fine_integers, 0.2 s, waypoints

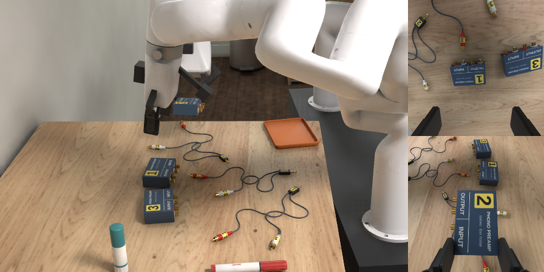R 477 -50 113, 10 65 -76, 99 -11 4, 59. L 544 205 160, 15 -4 -99, 24 97 0, 89. Camera 456 1450 718, -1 -90 -44, -100 3 -4
47703,-4984,11336,-19212,-17412,-7504,5939,54435,20517,15955,3635,29595,-348,8856

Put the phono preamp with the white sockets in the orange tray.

42399,-4967,11269,-18957,-18044,-6843,4832,54432,20506,15960,3636,29585,-339,8856
